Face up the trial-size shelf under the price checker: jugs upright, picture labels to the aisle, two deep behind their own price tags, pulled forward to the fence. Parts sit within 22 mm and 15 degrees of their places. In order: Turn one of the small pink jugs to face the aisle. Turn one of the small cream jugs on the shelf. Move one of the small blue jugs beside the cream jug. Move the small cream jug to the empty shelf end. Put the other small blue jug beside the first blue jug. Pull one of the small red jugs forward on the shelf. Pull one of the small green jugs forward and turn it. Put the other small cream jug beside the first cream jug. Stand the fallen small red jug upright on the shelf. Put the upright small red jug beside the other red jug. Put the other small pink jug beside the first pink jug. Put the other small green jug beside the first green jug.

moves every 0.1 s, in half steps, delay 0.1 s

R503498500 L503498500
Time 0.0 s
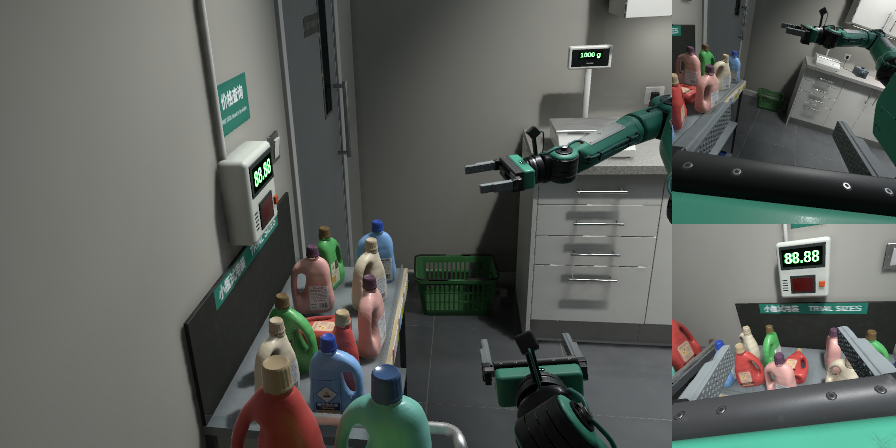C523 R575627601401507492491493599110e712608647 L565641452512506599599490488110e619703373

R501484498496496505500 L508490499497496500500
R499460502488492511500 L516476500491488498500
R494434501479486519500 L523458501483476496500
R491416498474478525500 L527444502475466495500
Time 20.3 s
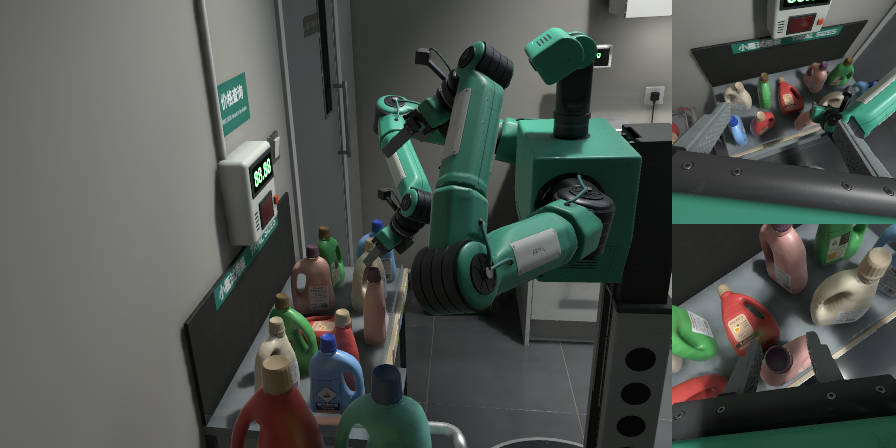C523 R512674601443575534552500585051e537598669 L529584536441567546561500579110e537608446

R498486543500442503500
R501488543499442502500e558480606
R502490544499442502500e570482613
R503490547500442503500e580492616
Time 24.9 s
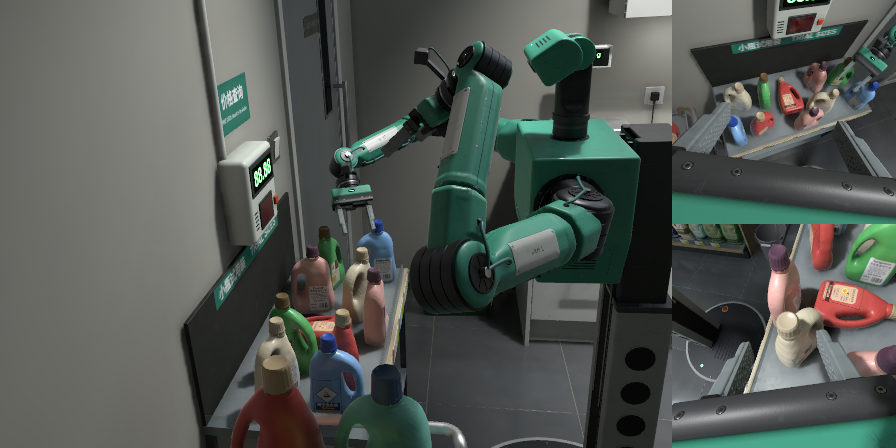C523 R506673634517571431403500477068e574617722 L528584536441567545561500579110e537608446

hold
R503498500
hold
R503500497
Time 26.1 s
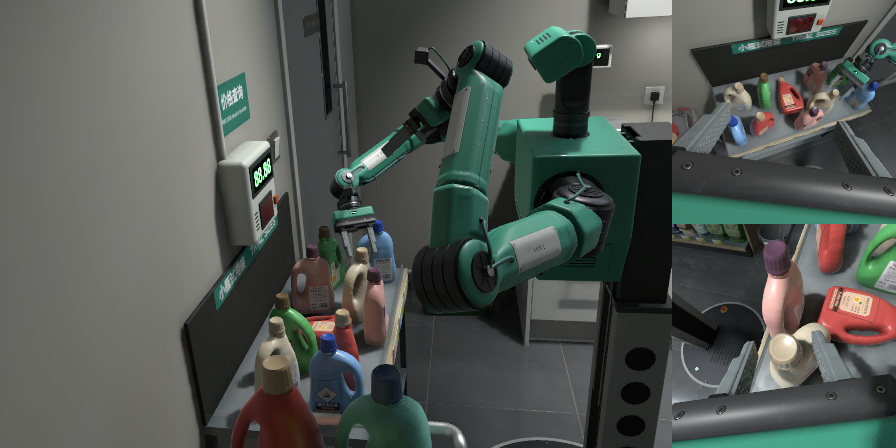C523 R508685623518571431403500475058e568621718 L528584536441567545561500579110e538608445

hold
R503496500502502501460
R503498500500502500460
R502498501500500500460
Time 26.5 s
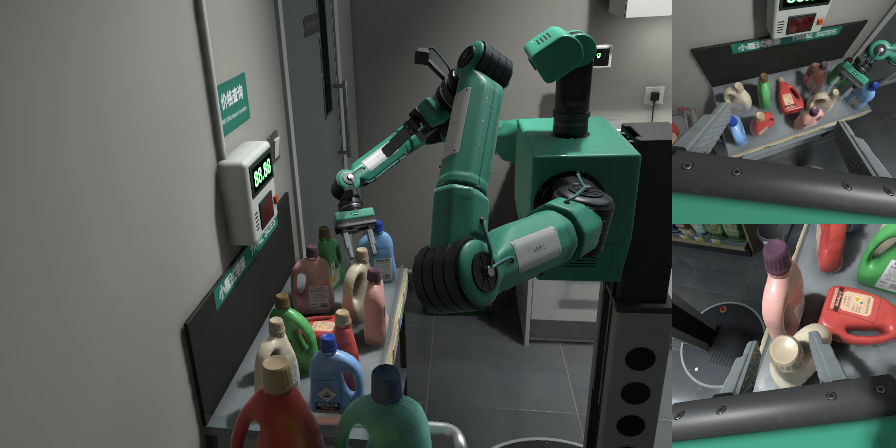C523 R508685623517571431403500476033e568621718 L528584536441567545561500579110e538608445

R502500501500500500467
hold
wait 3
R505488509500506500500
R510476519500512500500
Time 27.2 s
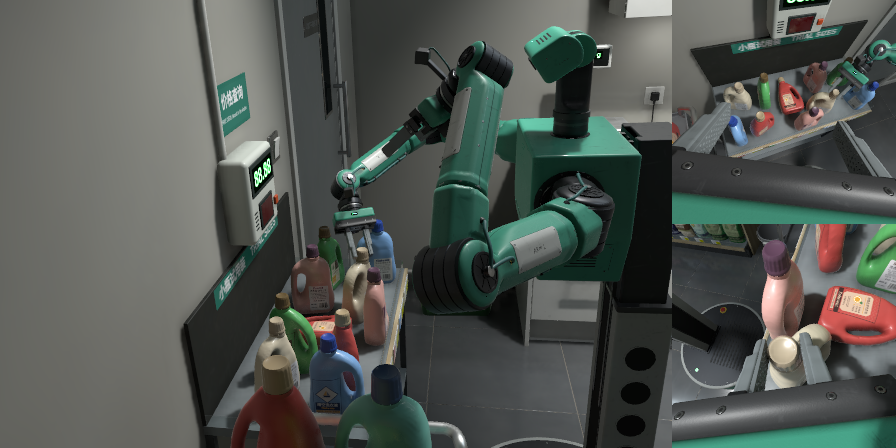C523 R508685623517571431403500476033e568621718 L528584536441567546561500579110e538608445

R516470537500526500500
R521468549499538502500
R525476560499548502500
R522480560500554500500
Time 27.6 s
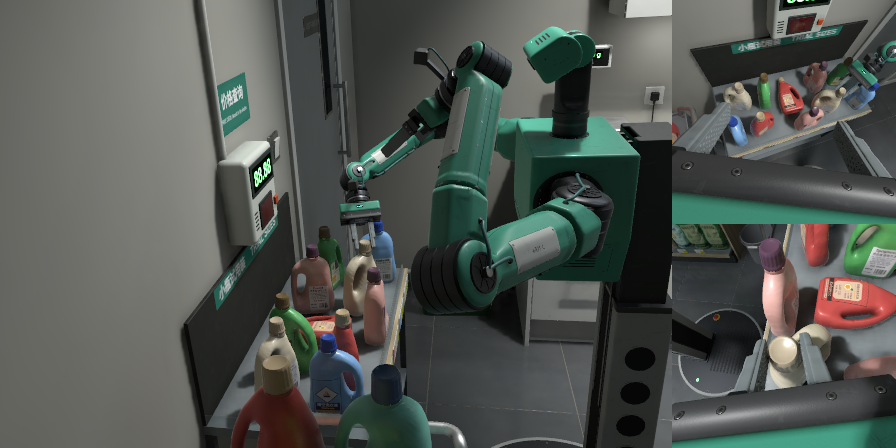C523 R510681629505571430400500494033e579618725 L528584536441567546561500579110e538608445

R517488551498556499500e581478534
R510490537497556497500
R506492521498552499500
R502490510498548499500
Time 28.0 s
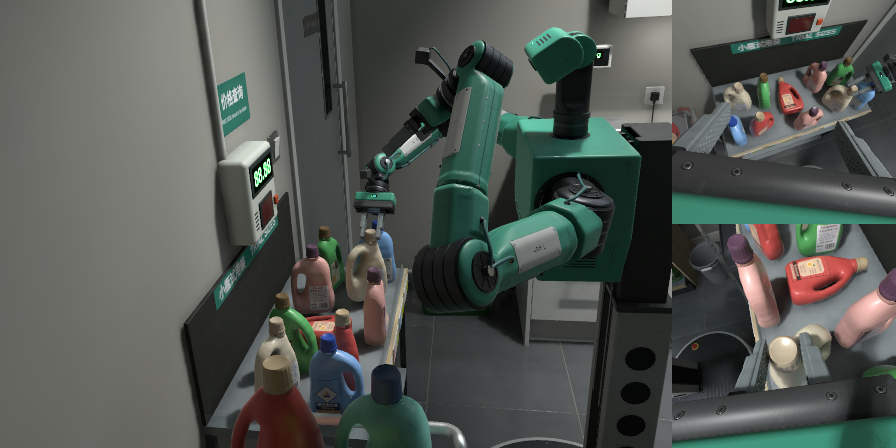C523 R513679640477571433406500533033e596613733 L529584537441567545561500579110e538608446

R500492503498540499500e512478502
R500494497498534499500e501492498
R499494494500530500500e497506497
R499494494498528499500e499514502
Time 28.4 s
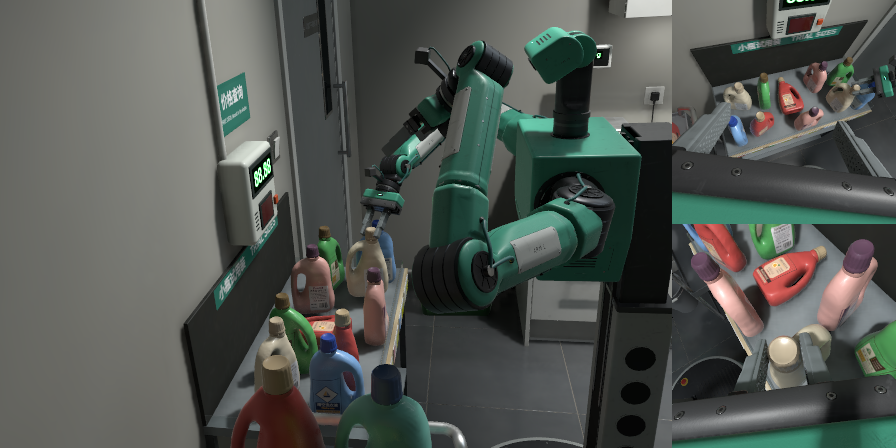C523 R513678641456571445422500562033e600609734 L528584536441567545561500579110e538608446

R499494494498528499500
R501496496500530500500
R499498494500534500500
R495498493498540499500
